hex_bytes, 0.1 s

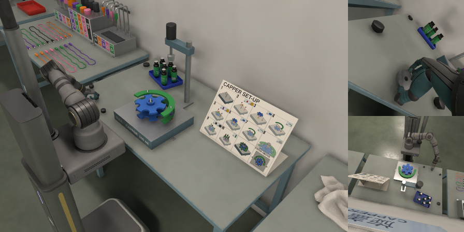R -485 1083 1452, 0 100 0, 84 0 54, 26, tips 14 13 91, 13 66 91, 5 36 56. Base. Camera 1082, 1 63 77, 100 -1 0

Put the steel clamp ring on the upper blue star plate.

800800800800800800DB1800800800800800800800800800800800800
